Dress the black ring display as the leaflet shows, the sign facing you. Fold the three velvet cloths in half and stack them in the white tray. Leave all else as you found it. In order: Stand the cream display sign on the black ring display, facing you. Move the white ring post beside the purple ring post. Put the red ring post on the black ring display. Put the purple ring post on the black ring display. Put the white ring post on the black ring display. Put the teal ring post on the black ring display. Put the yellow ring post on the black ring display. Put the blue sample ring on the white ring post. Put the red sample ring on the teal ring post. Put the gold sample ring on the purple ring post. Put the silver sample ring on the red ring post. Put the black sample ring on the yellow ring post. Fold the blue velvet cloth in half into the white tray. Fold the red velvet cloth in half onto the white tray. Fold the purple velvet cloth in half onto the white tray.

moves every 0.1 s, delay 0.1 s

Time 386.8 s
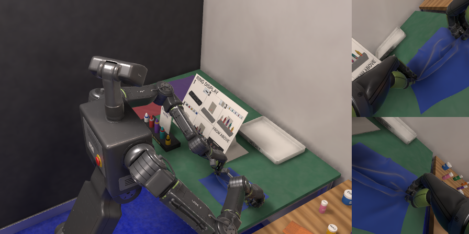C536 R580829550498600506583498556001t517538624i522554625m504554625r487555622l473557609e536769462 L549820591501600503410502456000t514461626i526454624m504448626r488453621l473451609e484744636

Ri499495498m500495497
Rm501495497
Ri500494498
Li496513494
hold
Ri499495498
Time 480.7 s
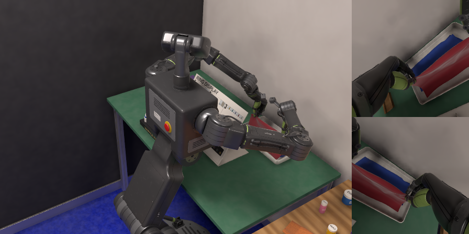C536 R633802634480598499581517557000t517539624i522553624m504550621r488555622l473557609e615743544 L605801678485599494414483452000t518461625i521447624m504450622r487445622l472443609e526719698

R492480495 L492480496
R494480497500500500500 L495480497
R497479499501500499500 L498479499500500499500
R501480500501500499500 L501479501501500498500
R505482503501500498500 L504482503
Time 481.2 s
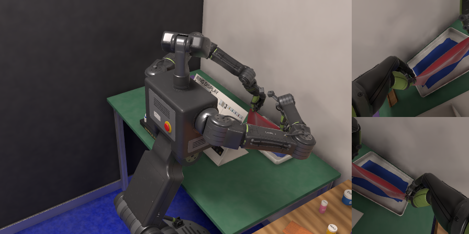C536 R629792632481598499581516557000t517539624i522553624m504550621r488555622l473557609e616738541 L602791676485599493414484452000t518461625i521447624m504450622r487445622l472443609e523713700

R509484506501500498500 L508485505501500498500
R512489508502500497500 L513489508502500497500
R515492510503500496500 L516492510502500496500e507499495
R519495512503500496500 L518496512502500495500e508501495
R520498513503500496500 L520498513503500495500
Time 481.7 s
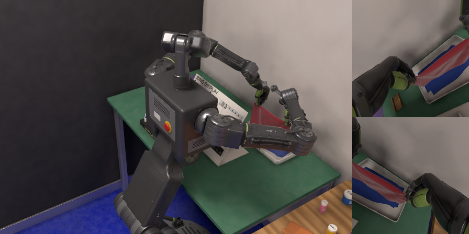C536 R635785636485599503581511557000t517539624i522553624m504550621r488555622l473557609e616736543 L608784680490599496413489452000t518461625i521447624m504450622r487445622l472443609e523710699

R521499514503500495500 L521499514503500495500
R520500513503500495500 L520499513503500495500
R516499510503500496500 L516499510502500496500
R511498507 L511499507502500497500
R505498504501500498500 L505499504
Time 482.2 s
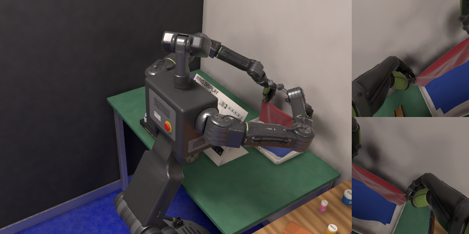C536 R647785643493599507582502558000t517539624i522553624m504550621r488555622l473557609e616736549 L619784687498600501413498451000t518461625i521447624m504450622r487445622l472443609e527713696

R501498501
hold
hold
hold
hold
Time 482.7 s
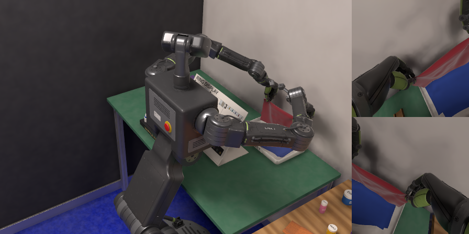C536 R648785644494599508582500558000t517539624i522553624m504550621r488555622l473557609e616736550 L621784688499600502413500451000t518461625i521447624m504450622r487445622l472443609e528714696

hold
hold
hold
hold
hold
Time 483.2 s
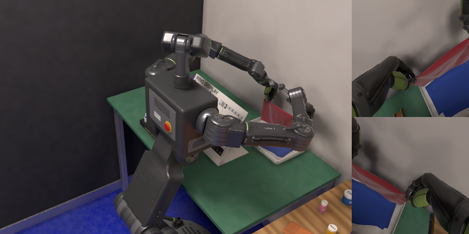C536 R648785644494599508582500558000t517539624i522553624m504550621r488555622l473557609e616736550 L621784688499600502413500451000t518461625i521447624m504450622r487445622l472443609e528714696

hold
hold
hold
hold
hold
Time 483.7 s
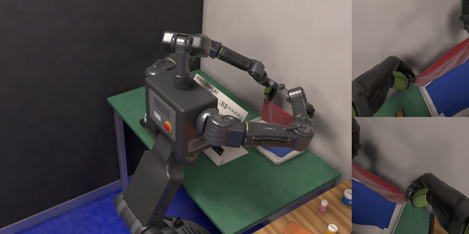C536 R648785644494599508582500558000t517539624i522553624m504550621r488555622l473557609e616736550 L621784688499600502413500451000t518461625i521447624m504450622r487445622l472443609e528714696

hold
hold
hold
hold
hold
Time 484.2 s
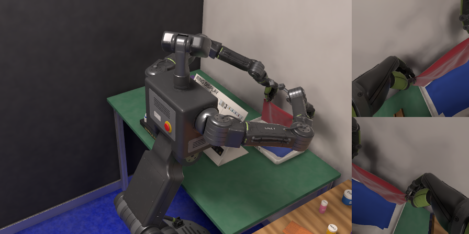C536 R648785644494599508582500558000t517539624i522553624m504550621r488555622l473557609e616736550 L621784688499600502413500451000t518461625i521447624m504450622r487445622l472443609e528714696

hold
hold
hold
hold
hold
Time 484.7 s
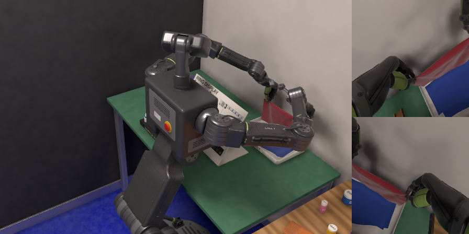C536 R648785644494599508582500558000t517539624i522553624m504550621r488555622l473557609e616736550 L621784688499600502413500451000t518461625i521447624m504450622r487445622l472443609e528714696

hold
R499502500 L499502499
R499505500 L499505499
R499510500 L500509500
R500512500 L500512501
R500513500 L499514500e505508497
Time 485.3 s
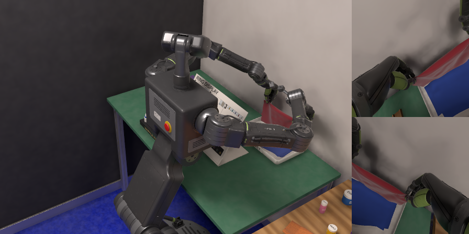C536 R649788644494600508582500558000t517539624i522553624m504550621r488555622l473557609e616737550 L621787688499600502413500451000t518461625i521447624m504450622r487445622l472443609e529715696

R499513500 L499513500e504506497
R498512499 L498512499
R496511498500500501500 L495512497499500501500
R493511495499500502500 L493510495499500502500
R491509494498500502500 L491508495499500502500
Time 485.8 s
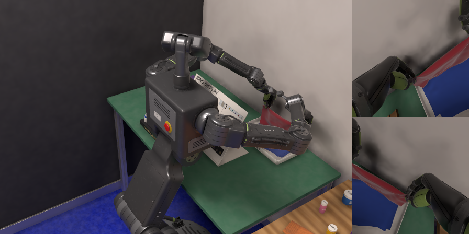C536 R648795644493599508582501558000t517539624i522553624m504550621r488555622l473557609e615741550 L620794687498600501413499451000t518461625i521447624m504450622r487445622l472443609e530719695

R490508494498500502500 L490508494499500502500
R490508494498500503500 L490509494498500503500
R490509494498500503500 L490509494498500503500
R491509494498500503500 L490509494498500503500
R491509495498500503500 L490509495498500503500
